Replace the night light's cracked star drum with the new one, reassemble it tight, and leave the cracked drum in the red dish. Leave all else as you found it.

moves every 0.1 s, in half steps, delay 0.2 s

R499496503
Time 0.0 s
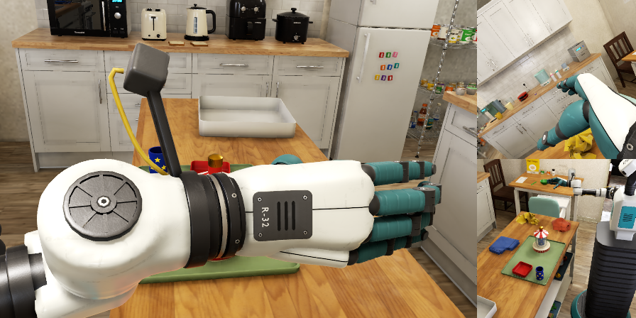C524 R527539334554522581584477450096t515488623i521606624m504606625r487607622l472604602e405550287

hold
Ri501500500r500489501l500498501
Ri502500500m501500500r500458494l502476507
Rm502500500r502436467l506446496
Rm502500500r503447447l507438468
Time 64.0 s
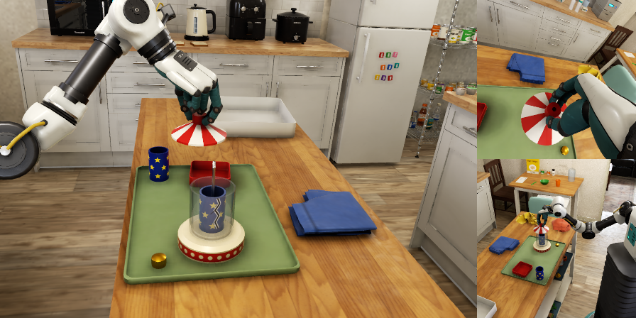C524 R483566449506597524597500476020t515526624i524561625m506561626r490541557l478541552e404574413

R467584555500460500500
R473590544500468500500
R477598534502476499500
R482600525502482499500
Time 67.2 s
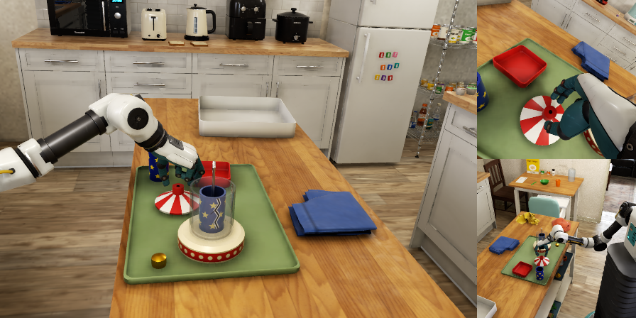C524 R470611470494597523596499527043t515516625i524574626m506575626r490540561l479540555e383590415

R524402455507502501500r500500502
R531412441508502503500r500500502l500500502
R540428426510502504500r500500502
R546446415513502505500
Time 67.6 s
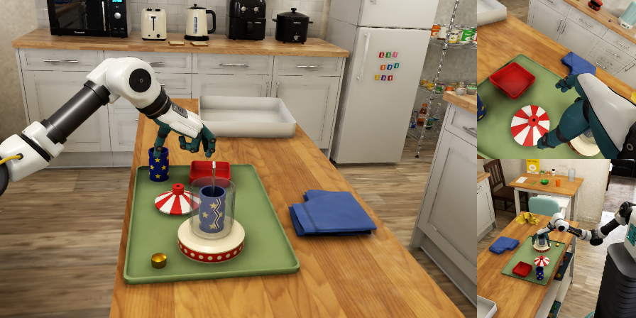C524 R474591464494596526596499526096t515489623i524605624m507605625r490540564l478539558e393583408

R550472407515502504500l501500501
R551492406515504504500
R545522418514504503500
R535544435512502502500
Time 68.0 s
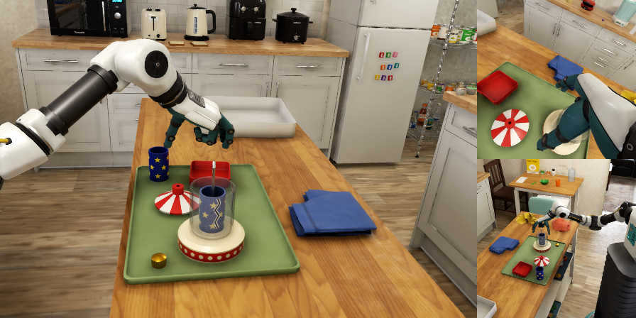C524 R484580447491594534597500525096t515488623i524605624m507606625r490540566l478539559e402568383

R520548461
R509534485502502499500
R501518497
hold
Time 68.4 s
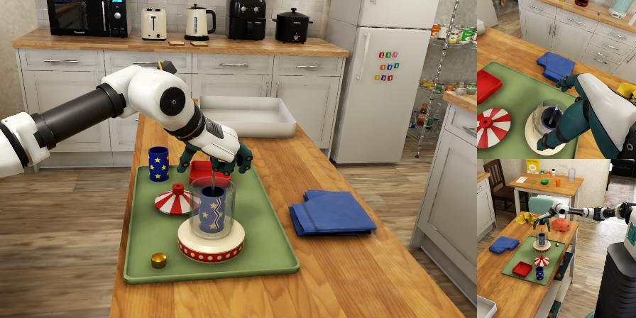C524 R492587433490590541597500523096t515488623i524605624m507606625r490540566l479539559e402559370

R498498501
hold
hold
R496496502
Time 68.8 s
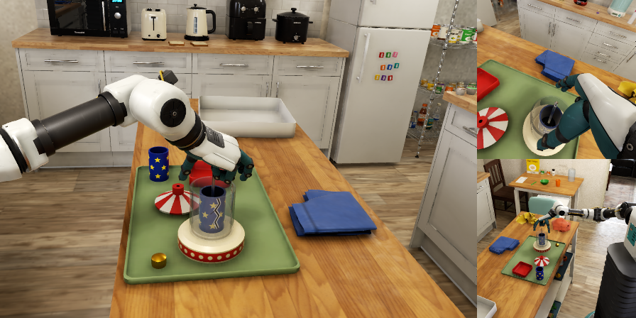C524 R492590432491590542597500523096t515488623i524605624m507606625r490540566l479539559e401560371

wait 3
R498506501
R498518501
R499530503
R499534503t500511502i499493502m500494501
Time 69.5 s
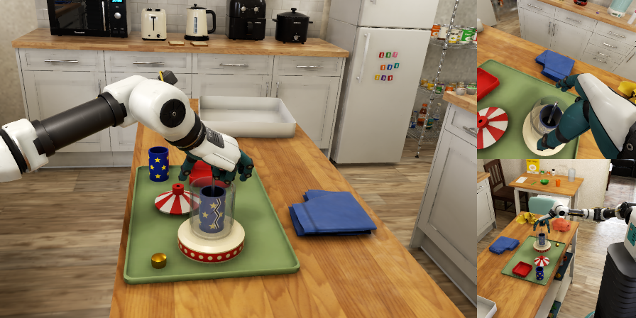C524 R492591432491590542597499523096t515488623i524605624m507606625r490540566l479539559e401561371

R499532503i499491501m500494500
R496524502
R496512502t499501500i500495500m500495500
R498504501i500501500m500495500
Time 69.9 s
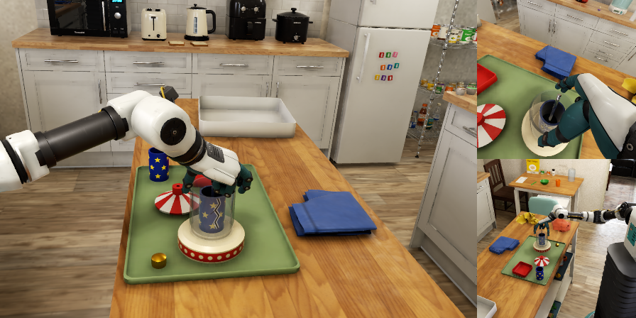C524 R492598433491590542597500523091t516494624i524600625m506602625r490540566l479539559e400565373

Rm500495500
Rt500505501i500496501m500499500
Rt500511502i500493501m500498501r500500498l500500499
Rt500516502i500491501m500496501r500500497l500500497
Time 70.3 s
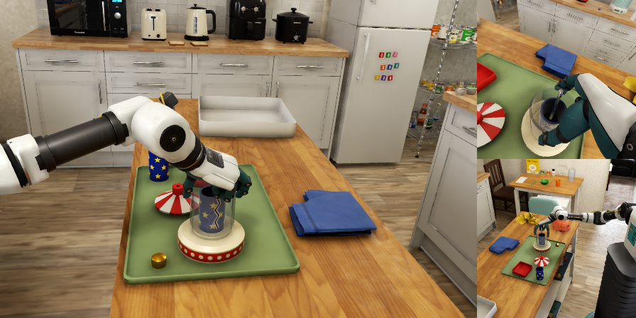C524 R493600433491590542597499523089t515494624i524599625m507598625r490540566l479539559e399565374

Rm499495500
Rr500500497
Rt500513501m499495500r500500497l501501498
Rl501501498
R498496501r500500497l501501498
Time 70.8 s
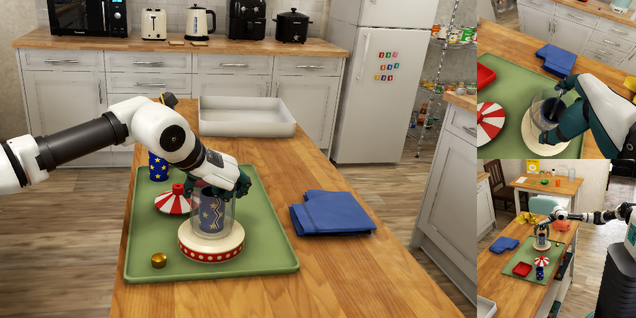C524 R492600433491591541597500523086t515496624i524597625m506598625r490540562l479539557e399565374

R498486501l500500498
R498472501
R498448501t501513502m500495500r500501497l500500498
R496428502
R496404502500500500500
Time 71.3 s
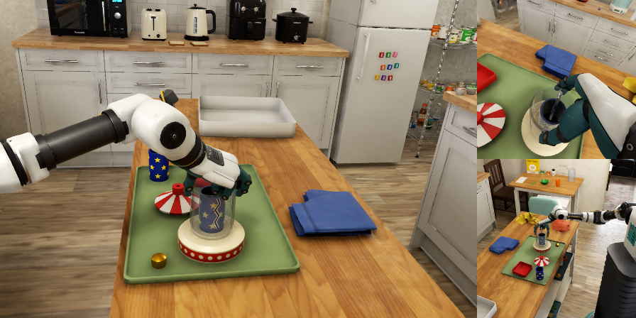C524 R492598433491591541597500523086t515496624i524597625m506598625r490540559l479540554e400564373

R498388501i499492501r500501498l500501499
R498380501
R497386503
R499400509501502502500
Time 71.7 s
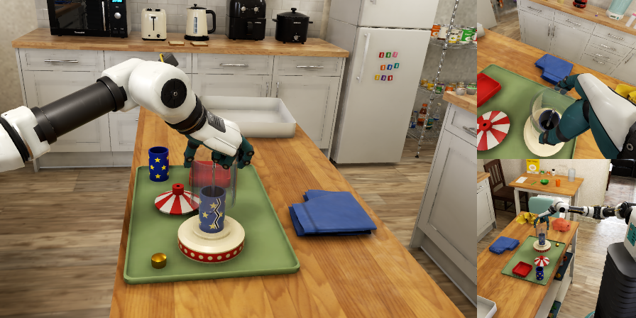C524 R493580433491591542597500522086t515496624i524597625m506598625r490541557l479541552e403556369

R506416519500504500500
R520444546500508500500
R533470573500512500500
R540498594500514500500
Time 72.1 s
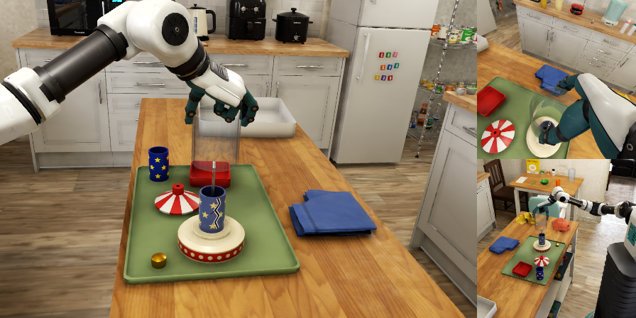C524 R493559434491590542598500521086t515496624i523597625m506598625r490542556l478541551e409550372

R541520600500516500500
R539544596498516501500
R534562585497514499500
R528578571499512498500
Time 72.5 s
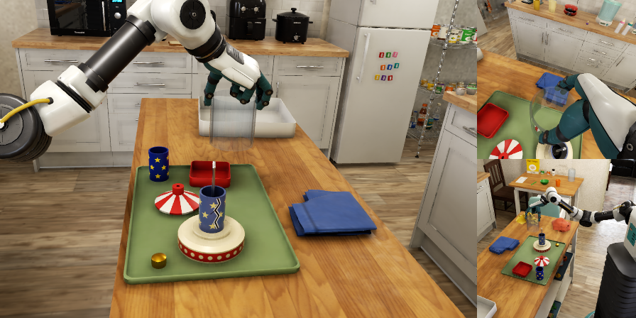C524 R502558451495590543599500511086t515496624i523597625m506598625r490542556l478541551e416558404

R523592560499512498500
R518602547499510498500
R513606536499508498500
R508610523
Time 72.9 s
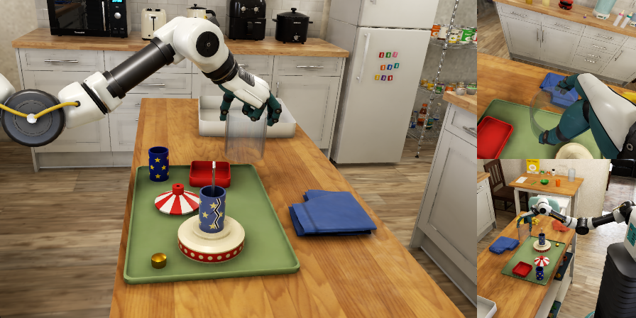C524 R509573467498590543600501503086t515496624i523597625m506598625r490542556l478541551e414561423

R504604514
R500582504499502498500
R496552502
R496524500
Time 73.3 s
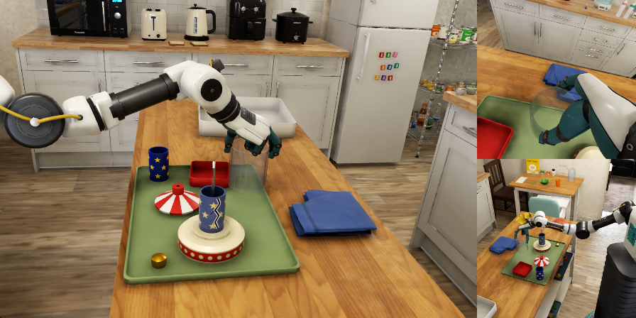C524 R511596473499591542600501499086t515496624i523597625m506598625r490542556l478541551e410564429

R496508500
hold
hold
R497504499
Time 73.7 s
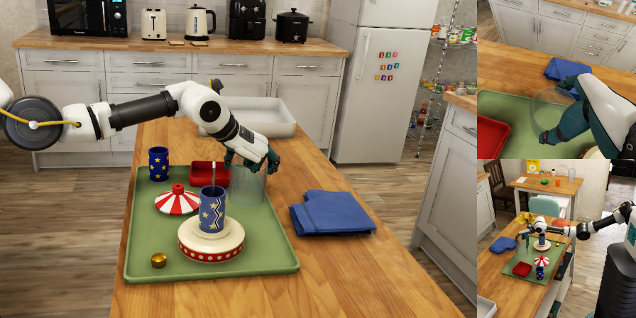C524 R512604473500591542600500499086t515496624i523597625m506598625r490542556l478541551e409566429

R497514499
R496520500
R496518502t501510501i500494501m500496500r500501500
R496512502t500503500i500498500m500499500
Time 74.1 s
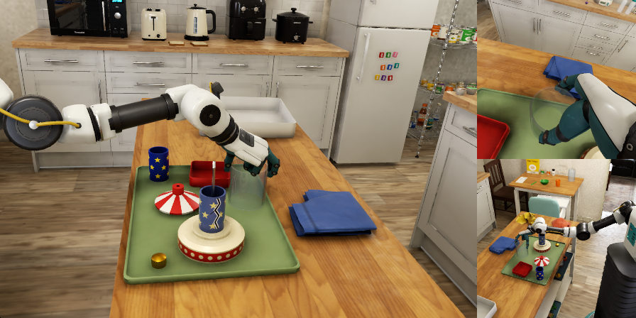C524 R512606473500591542600500499086t515496624i523597625m506598625r490542556l478541551e409566430

Rt500499500i500501500m500501500r500499500
Rt500497500i500503500m500503500r500499500
R497490499t500495500i500505500m500505500
R497476499t500493499i500508499m500508500r500500503l500499501
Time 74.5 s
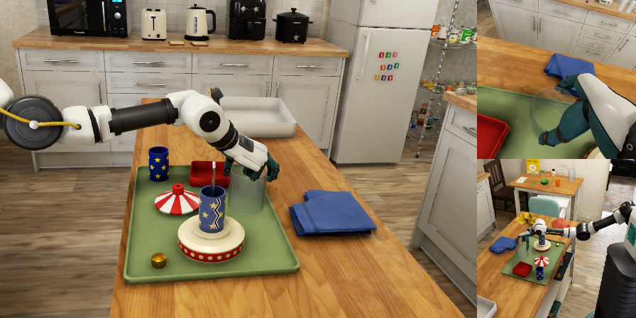C524 R512609473500591542600500499088t515495624i523598625m506598625r490542556l478541551e409566430

R497458497t500505501i500495501m500493500r500499510l501498508
R492432492t500514501i500485501m500488500
R487412479i500486501m500488500
R477408456502502499500t500510500i500491500l500500502
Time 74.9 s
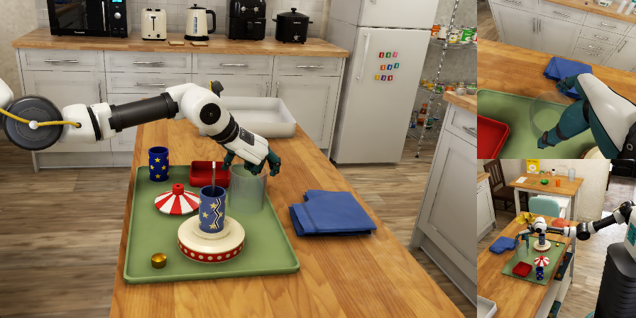C524 R512603473500591542600500499093t515493624i523601625m506600625r491541562l479540556e409566430

R465420432t500502499m500495500
R454440413i500502500m500499500
R450458404t500503500i500499500m500497500r500500499
R448480398501502502500t500502500m500498500r499500500
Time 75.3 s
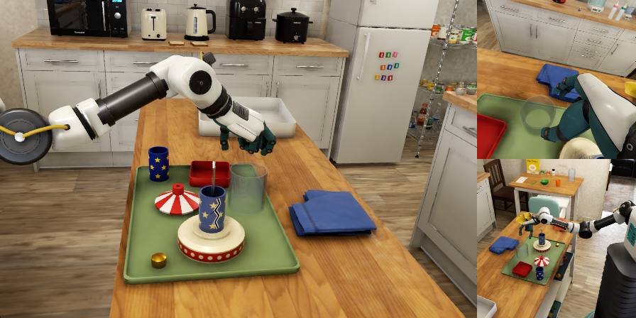C524 R507586462502590543600499497069t515505625i523588626m506590625r490541566l479539559e409569419

R449498400t500505501i500499500
R453524409t499500500i500499500
R460542426t500503500i500500499m500498500
R474544455t500498500i500499500m500499500
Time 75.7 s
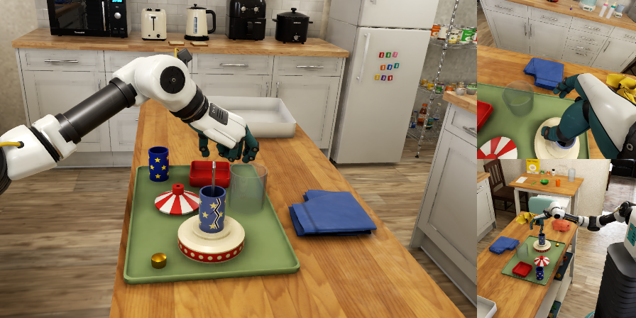C524 R496584441502590543600500496065t515508625i523588626m506588625r490540566l479539559e404570390

R487536479t500503500m500498500
R497520497t500498500m500501500
R498506501500500500500
Rm500501500
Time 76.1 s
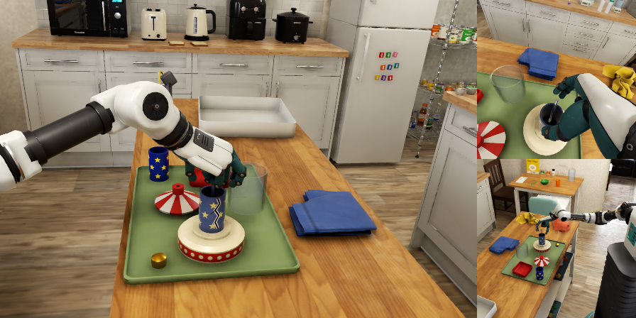C524 R492592432502590543600500496064t515508625i523587626m506586625r490540566l479539560e397566372

hold
R498498501
R501506502
R503518503
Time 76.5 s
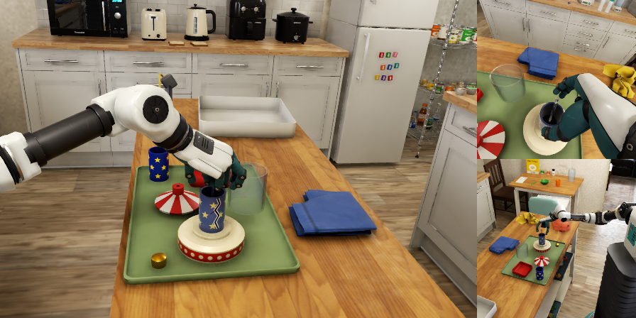C524 R492593432502590544600500496066t515507625i523587626m506587625r490540566l479539560e397566372

R501528502
R500534500t500504500i500497500m500495500
R498532501
R498524501m500495500
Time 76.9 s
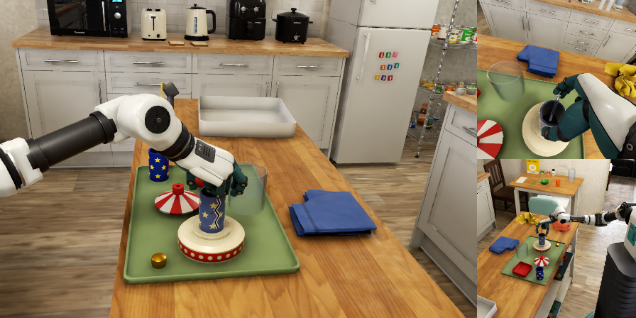C524 R492598432501590544600500496066t515507625i523587626m506587625r490540566l479539560e396568374

R496512502t500504500i500497500m500495500
Rm500495500
Rt500503500i500496500m500495500
Rt500504500i500496500m500495500
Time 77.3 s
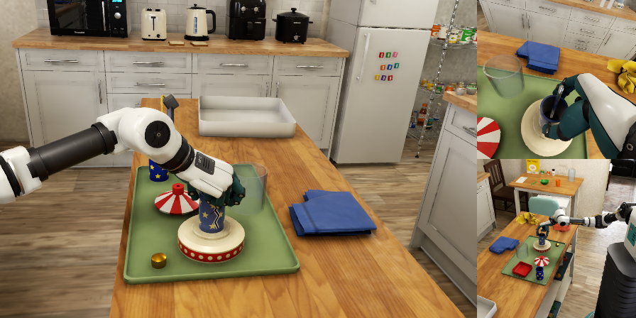C524 R492603433502590544600500496056t515511625i523583626m506581625r490540566l479539560e395571376

Ri500496500m500495500
Rt500499500i500495500m500500499
Ri500495500
Ri500494500m500501500
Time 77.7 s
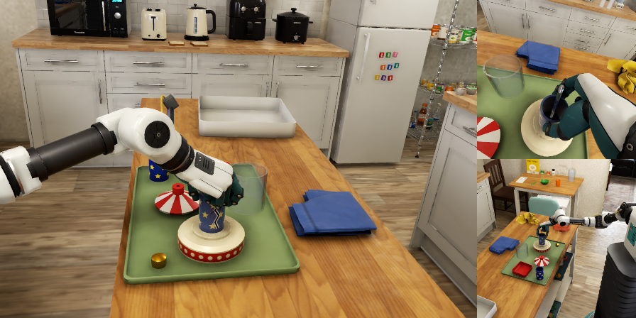C524 R492603433502590544600500496050t515513625i523579626m506577626r490540566l479539560e395571376

Ri500494499
Rt500506499i500497499m500498500
R498494501t501512499i500496499m500495499r500500497l500500498
R498486501t501518498i500494499m500493498l501500497
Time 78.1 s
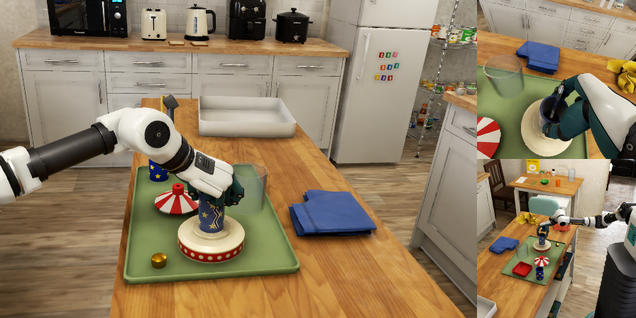C524 R493603433502590544600500496050t515511625i523574626m506578626r490540566l479539560e395571376

R498472501t501515499
R498452501t501515498i499490498m500493498r500500497l501501497
R496432502
R498410501r500500497l500500498
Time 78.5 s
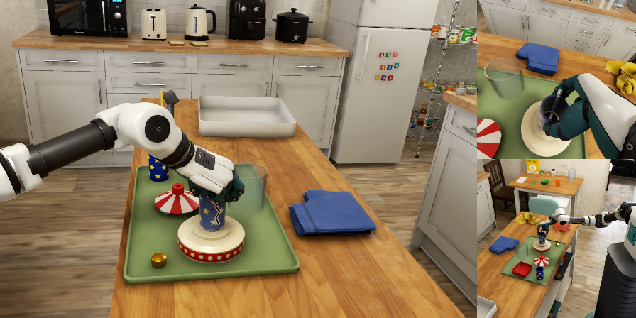C524 R493599432502590543600500496046t515514625i524575625m506576625r490540563l479539557e395570375

R498394501i499491499r500501497l500500498
R498388501
R497388503
R496408510r500501497l500501498
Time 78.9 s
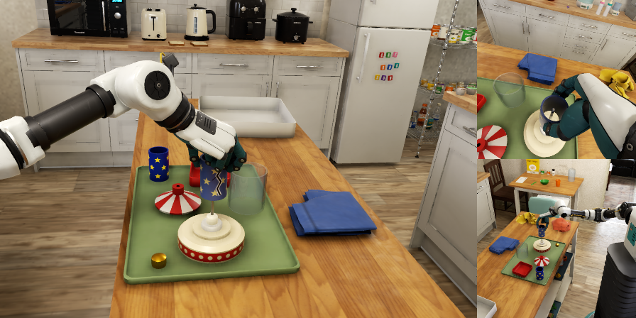C524 R493580432502590543600500496046t515514624i524574625m506576625r490541560l479540554e400562370

R496428521
R496450552
R495464585
R492482608t502516498r500501499l500501499
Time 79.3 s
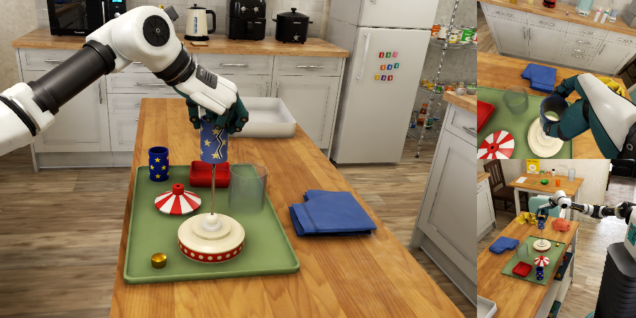C524 R492563435502590543600500496046t515514624i524574626m506576625r490542557l478541552e406555371

R490492615
R490502613
R490510609
R489520607
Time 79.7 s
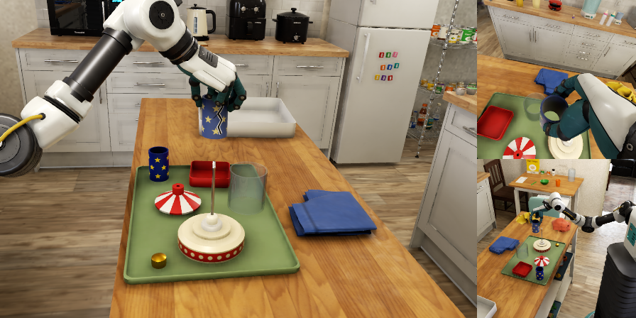C524 R491560457501590544600500496046t515514624i524574626m506576625r490543556l478542551e410567403

R491526606
R491536602
R490546600500498500500
R492558593
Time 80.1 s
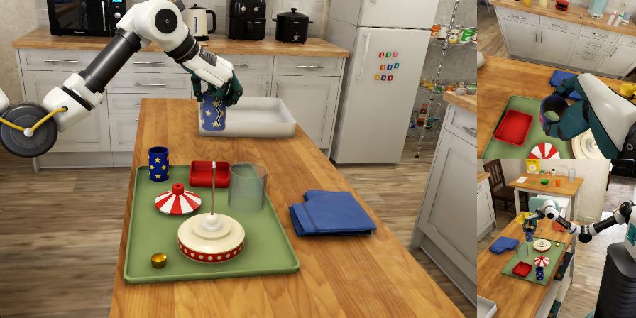C524 R490565480501590543600500496046t515514624i524574626m506576625r490543556l478542551e406569430

R492568584
R493578570501500497500
R492586558
R494594542
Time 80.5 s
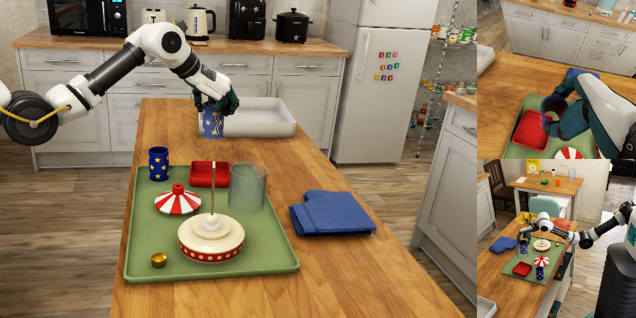C524 R489579499501590543600501498046t515514624i524574626m506576625r490543556l478542551e399570445

R496590526
R497568512
R495540504
R496516502
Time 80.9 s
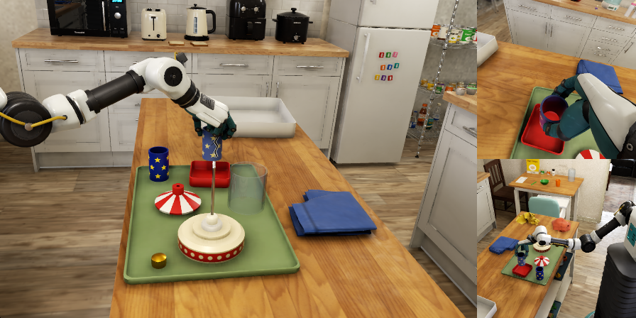C524 R488598507501590543600500498046t515514624i524574626m506576625r490543556l478542551e394572449

hold
hold
hold
R497504499
R497512499
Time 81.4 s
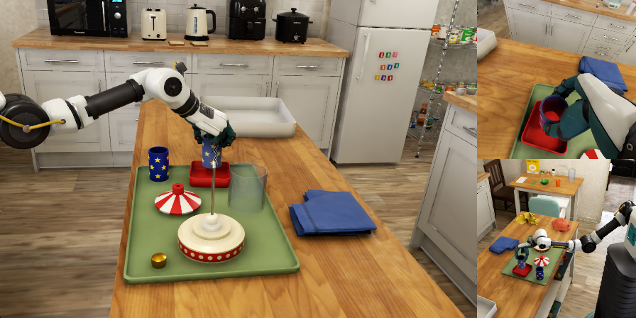C524 R488602507501590544600500498046t515514624i524574626m506576625r490543556l478542551e393573449

R497520499
R497522499
R497524499t503516498i498491498m500494499
R498522501
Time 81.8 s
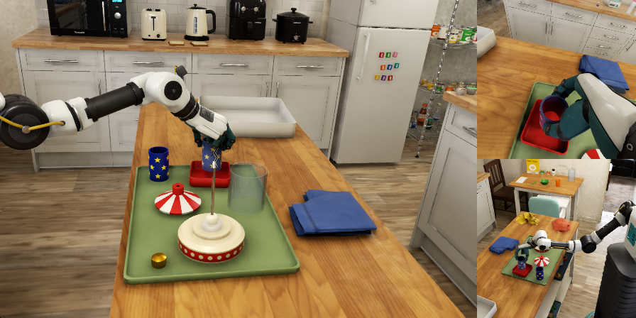C524 R488605507501590544600500498046t515514624i524574626m506576625r490543556l478542551e392574448

R496520502
R496516500t501512499i499493499m500496499
R496510500t500504500i500498500m500499500
Rt499499500i500501500m500501500
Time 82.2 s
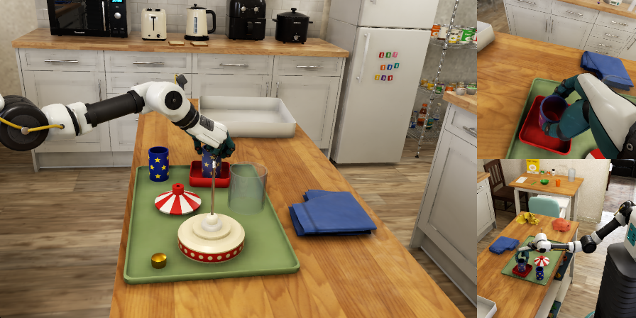C524 R488611507501590544600500497046t517514625i523574625m506575625r490543556l478542551e392574448

R498494501t499497500i500503500m500504500
R498490501t500495500i500505500m500505500
R498478501t499488500i500516500m500513500r500500503l501498502
R496464500t499495500i500508500m500506500r500499504l500499503
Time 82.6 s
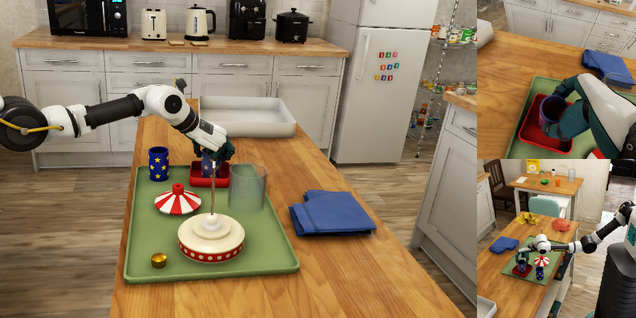C524 R488612507501590544600500497050t516512625i523576626m506577625r490543556l478542551e392574448

R489456500500498500500i500506499m500506500r500498507l501498506
R478456499500492500500m500501500r500499504l500499503
R452466499498482501500t500502500r500500504l500500502
R423478498496470500500r500500502l501499503
